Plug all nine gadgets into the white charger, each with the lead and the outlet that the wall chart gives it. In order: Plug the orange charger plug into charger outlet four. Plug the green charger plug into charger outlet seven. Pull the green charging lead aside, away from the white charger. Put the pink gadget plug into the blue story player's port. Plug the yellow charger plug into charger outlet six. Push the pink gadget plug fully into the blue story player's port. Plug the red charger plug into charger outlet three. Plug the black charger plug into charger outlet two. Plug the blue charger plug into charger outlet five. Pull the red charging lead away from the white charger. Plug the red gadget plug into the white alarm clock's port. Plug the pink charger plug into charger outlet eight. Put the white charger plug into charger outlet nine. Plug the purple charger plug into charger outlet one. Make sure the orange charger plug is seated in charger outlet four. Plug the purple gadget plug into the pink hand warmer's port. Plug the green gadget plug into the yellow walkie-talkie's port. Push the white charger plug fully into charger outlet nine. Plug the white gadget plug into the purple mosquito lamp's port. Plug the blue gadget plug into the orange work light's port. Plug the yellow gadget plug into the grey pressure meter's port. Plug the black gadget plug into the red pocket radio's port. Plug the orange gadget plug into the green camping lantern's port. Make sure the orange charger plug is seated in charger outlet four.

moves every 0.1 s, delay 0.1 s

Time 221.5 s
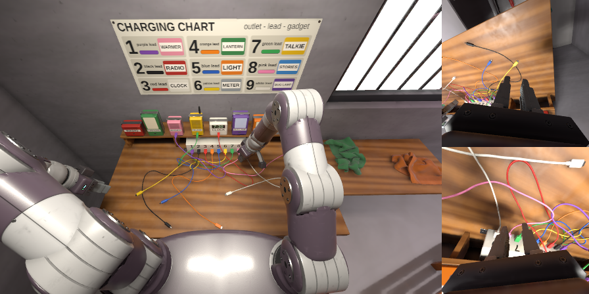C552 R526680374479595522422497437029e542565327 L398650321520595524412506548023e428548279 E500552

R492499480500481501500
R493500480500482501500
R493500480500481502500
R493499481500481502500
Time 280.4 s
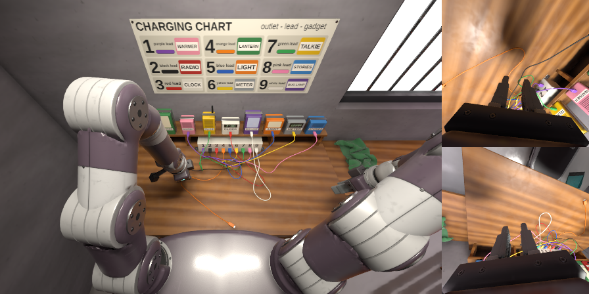C552 R605651323479595523413493450025e581542285 L470666342508596528475475593029e462546305 E500552

L534522470492517495500
L532521469492517496500
L531519468492518496500
L530518469492518495500
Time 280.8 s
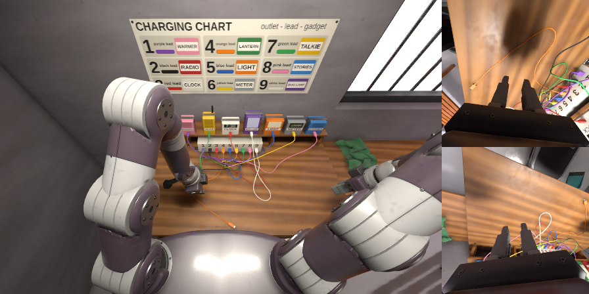C552 R605651323479595523413493450025e581542284 L484675329518598513499487599029e470551311 E500552

L529518469493517495500
L528517470494517495500
L528516469494518495500
L528515470494517495500
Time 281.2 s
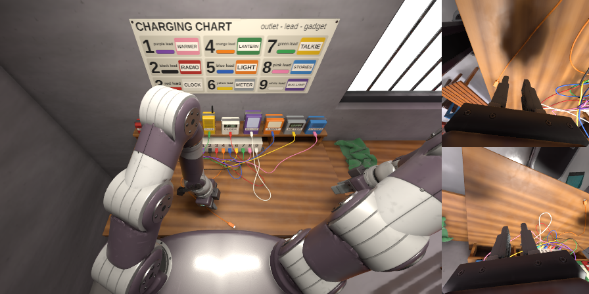C552 R605651323479595523413493450025e581542284 L498683316525597497526496597029e481558314 E500552

L527514471494517494500
L526513472495517494500
L521511478496513495500
L514507484498509496500
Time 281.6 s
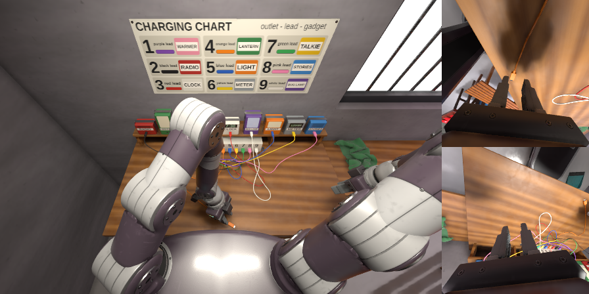C552 R605651323479595523413493450025e581542284 L509689305530594484548500588029e492566315 E500552

L507503491499505498500
L503502496499502499500
R499499499
hold
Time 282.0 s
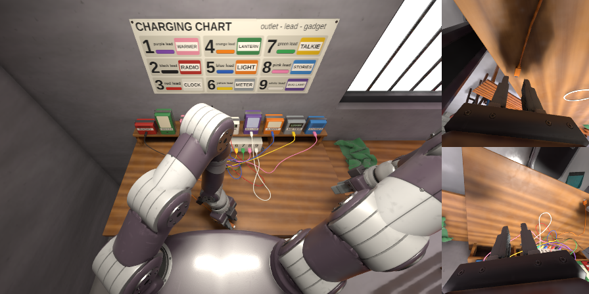C552 R605651323479595523413493450025e581542284 L511690303531593481552500586029e494567314 E500552

hold
hold
L498502500
L496506502500500500496
L495510503
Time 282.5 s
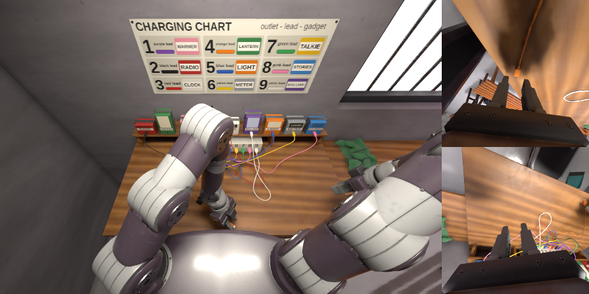C552 R605651323479595523413493450025e581542285 L511691303531593481552500586025e494569316 E500552

L495513503
L496512502501499500500
L498510501
L499507500
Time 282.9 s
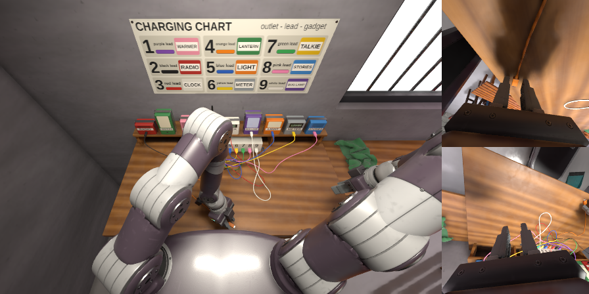C552 R605651323479595523413493450025e581542284 L510697304531593482551500586025e494575319 E500552

L499504499
hold
hold
hold
L499499499500500500475
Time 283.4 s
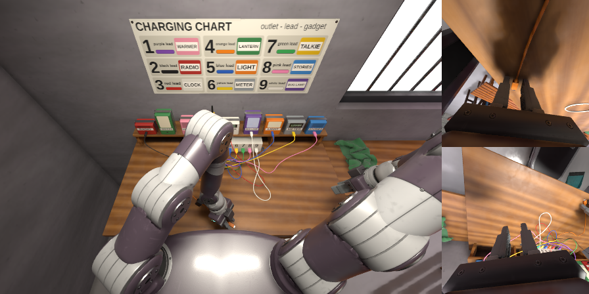C552 R605651323479595523413493450025e581542284 L510698304531593482551500586025e494576319 E500552

hold
hold
hold
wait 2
L499495500
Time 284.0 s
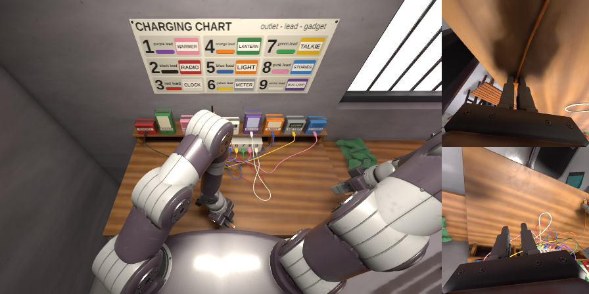C552 R605651323479595523413493450025e581542284 L510698304531593482551500586011e494576319 E500552

L498489500
L495480501501497501500
L492471504503494502500
L488463509505490503500e480460477
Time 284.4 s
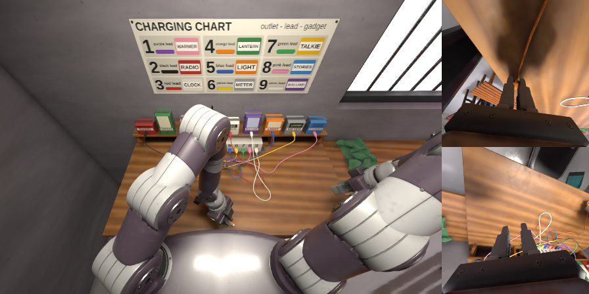C552 R605651323479595523413493450025e581542284 L508690306530594486547498588011e491566315 E500552

Re501499500 L484461513505486503500e473459471
L481469515505484504500e474468475
Re501499501 L478478517504484505500e477478481
L476489518502483505500
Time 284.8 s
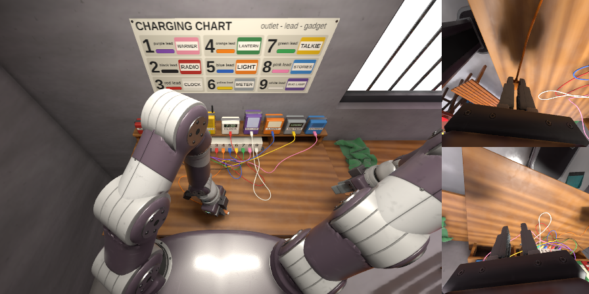C552 R605650323479595523413493450025e581542285 L500675313527596500526493596011e479551305 E500552

L473496518501482505500
L471499518500482505500
L470500518500482505500
L470500518500481505500
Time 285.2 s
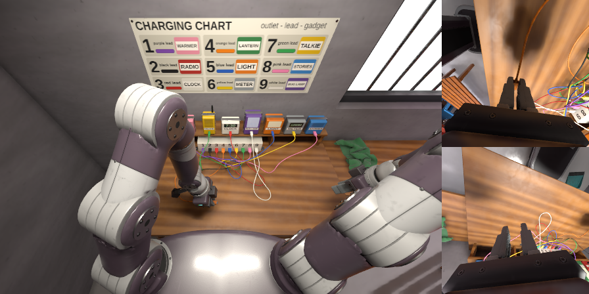C552 R605650323479595523413493450025e581542285 L488674320519598506500494600011e472550306 E500552

L470499518501481505500
L470499519501482504500
L470499519501482504500
L470498520502482504500
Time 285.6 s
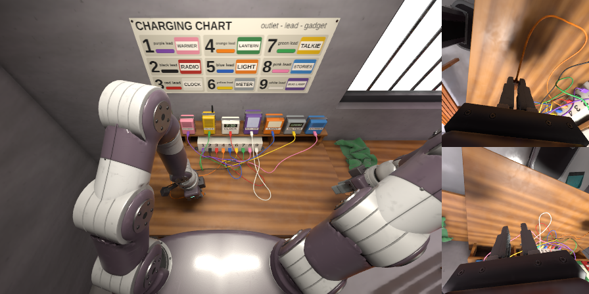C552 R605650323479595524413493450025e581542285 L475674328511599511472493596011e465550309 E500552

L470497521503482504500
L470496521504482504500
L470496521504482504500
L469496522504482504500
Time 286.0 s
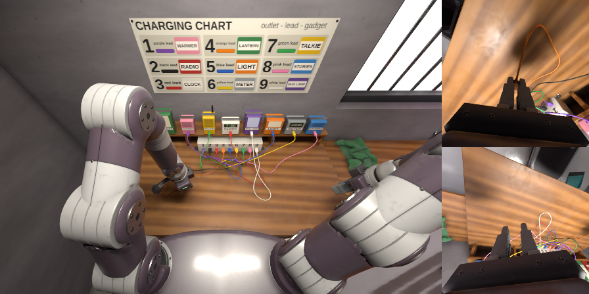C552 R605650323479595523413493450025e581542285 L462673337502598518448486584011e459551307 E500552

L469495523505482504500
L470494523505482504500
L472494523504481502500
L476495523504482500500
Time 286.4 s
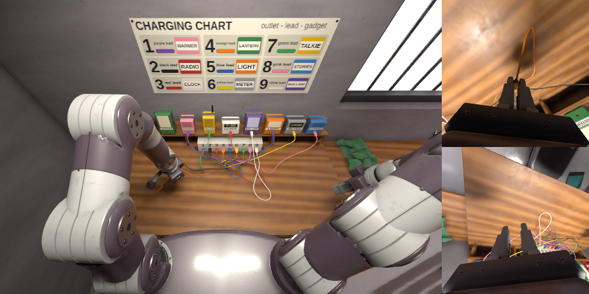C552 R605650323479595524413493450025e581542285 L450672347493597523427479566011e454553305 E500552

L480496523504482498500
L483496524503482495500
L485496525503483494500
L486496528504484494500
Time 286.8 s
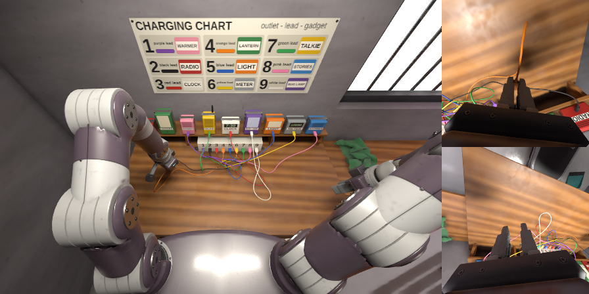C552 R605650323479595524413493450025e581542285 L443671358493597525411482543011e450554312 E500552

L487495531504484493500
L487495533504484493500
L487494536505484493500
L488493538506484492500
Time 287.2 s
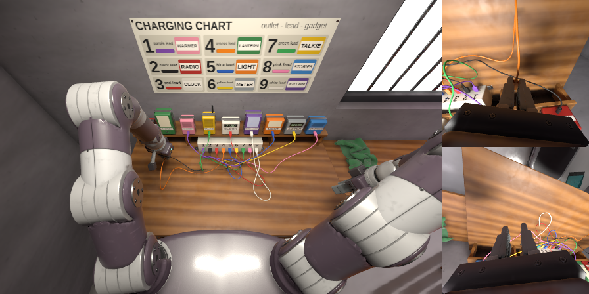C552 R605650323479595524413493450025e581542284 L437669373496596529402491518011e445556318 E500552

L490493540506485492500
L492494539505489494500
L494495534504493496500
L497497523503496498500
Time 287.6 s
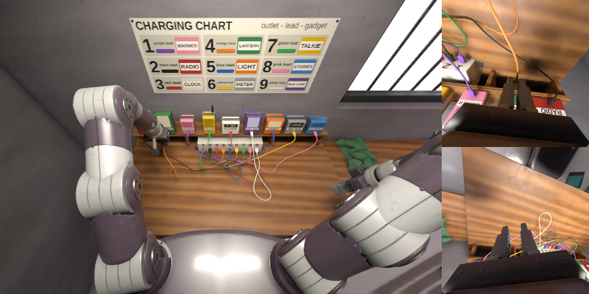C552 R605650323479595523413493450025e582542284 L434666390500594535400499501011e443562323 E500552

L499499513
L500499505
hold
hold
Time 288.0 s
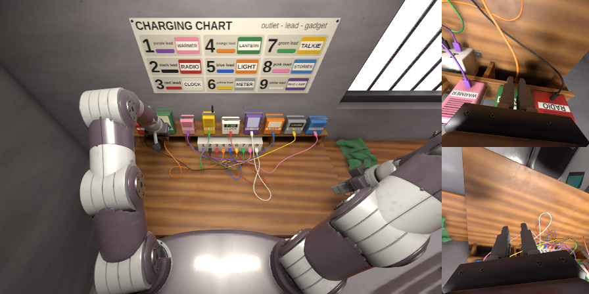C552 R605650323479595523413493450025e581542284 L434666394500593536400500499011e443564324 E500552

hold
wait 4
L500500502501500500500
L500501505502499500500
L500501507
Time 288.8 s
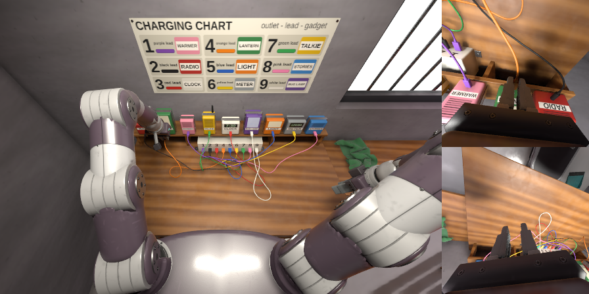C552 R605650323479595523413493450025e581542284 L434667395499593537400500499011e443565325 E500552

L500501508502500500500
L500500508
L500499507
L499498506
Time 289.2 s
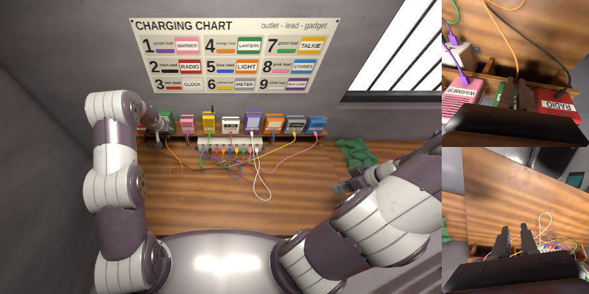C552 R605650323479595523413493450025e581542284 L434667398499592538400500499011e443567327 E500552

L499498507
L499498509
L499498509
hold
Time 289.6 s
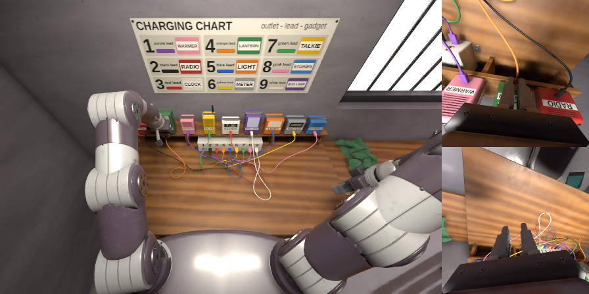C552 R605650324479595524413493450025e581542285 L434667400499593537400500499011e443568328 E500552

hold
hold
hold
L499499501
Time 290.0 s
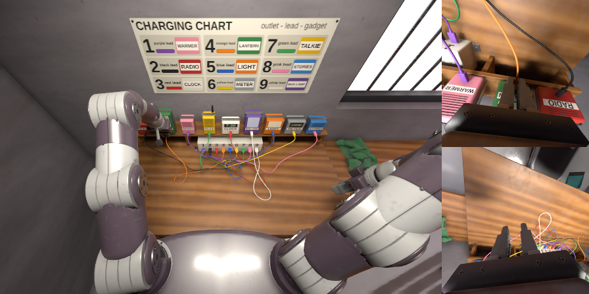C552 R605650323479595524413493450025e581542285 L434667400499593538400500499011e443568328 E500552

L500499498
L500498501499500499500
L500498505497500499500
L500499506502500500500
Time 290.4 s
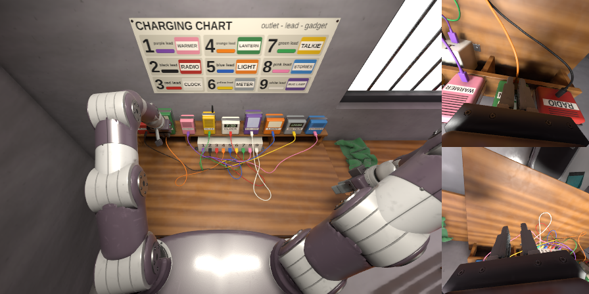C552 R605650323479595524413493450025e582542285 L434667400500594535400500499011e443569328 E500552

L500500505507500500500
L500499505504500500500
L499498505498500500500
hold
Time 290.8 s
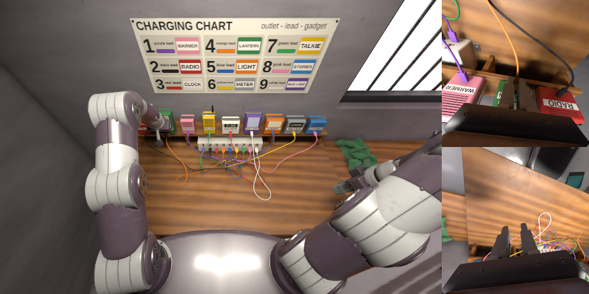C552 R605650323479595524413493450025e581542285 L434667400500593536400500499011e443569328 E500552

L500498505501500500500
hold
hold
L500499501
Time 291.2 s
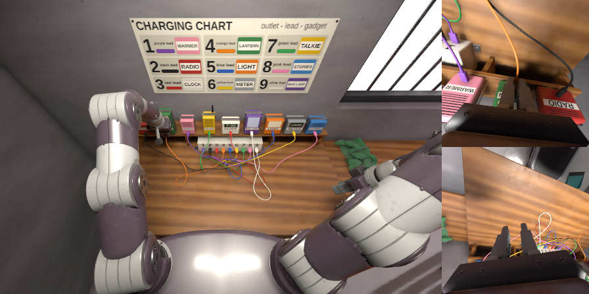C552 R605650323479595524413493450025e582542285 L434667401500593535400500499011e443569329 E500552

L500499497
L500499496
L500499496500500500500
hold
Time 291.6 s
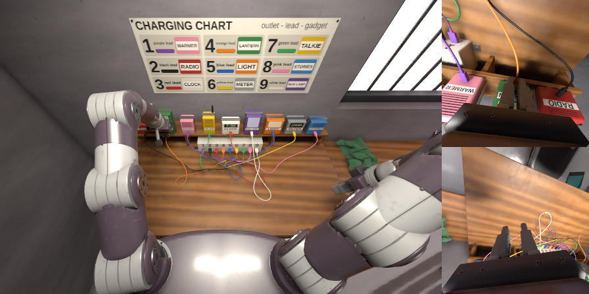C552 R605650323479595523413493450025e582542284 L434667399499593538400500498011e443567326 E500552

hold
L500499497499500500510
hold
L500499497500500500500
